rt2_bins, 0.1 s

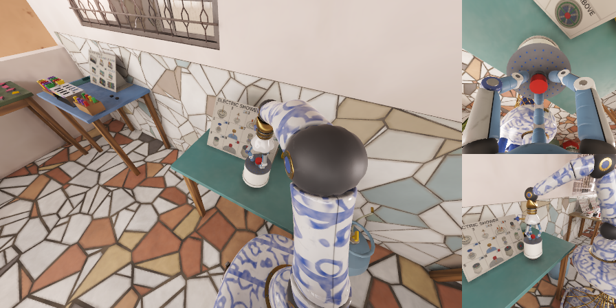R 466 201 993, -1 0 -100, -2 -100 0, 38, tips 0 -28 147, 23 13 146, -23 13 147. Base. Camera 14 177 1527, 63 22 -75, 33 -94 0

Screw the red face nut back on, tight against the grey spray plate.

0 128 128 128 128 128 169 186 128 128 128 128 128 128 128 128 128 128 128 128
